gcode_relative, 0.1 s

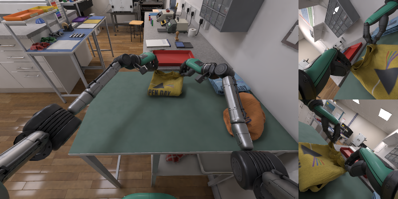R 671 -181 977, 44 28 -85, 73 44 52, 0, tips 16 44 122, 20 57 125, 4 55 125, -13 51 122, -28 53 109. L 709 -32 986, 37 -38 -85, -59 61 -53, 0, tips 12 -48 121, 18 -57 126, 4 -52 124, -13 -49 122, -27 -51 109. Base. Head 0 42. Camera 115 0 1353, 69 0 -72, 0 -100 0

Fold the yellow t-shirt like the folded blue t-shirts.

T1 G91 G1 X4.2 Y-0.7 Z-7.7
T2 G91 G1 X4.8 Y-1.1 Z-8.1
